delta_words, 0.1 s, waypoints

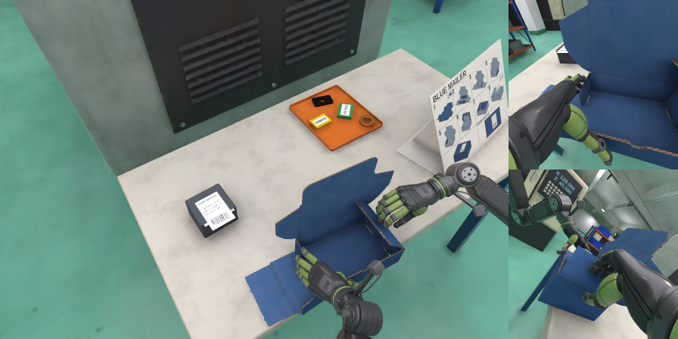R 317 883 520, -57 80 -21, -74 -61 -29, 43, tips 15 17 124, 21 74 125, 4 77 125, -13 77 122, -28 79 109. L 144 932 417, 26 81 53, 83 9 -54, 96, tips 15 30 111, 26 -130 107, 4 -127 110, -12 -122 112, -28 -117 92. Base. Camera 989, -5 77 63, 100 6 0

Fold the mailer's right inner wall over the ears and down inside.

R left 19 down 18 near 5 tipaway 5 ccw 4 tipright 11 open 2t500500500i500505501m500500500l500500500 L down 7 near 1 tipnear 1 tipright 1 close 1t500501500i495508505m500500500r500499500l500499498 B500500500
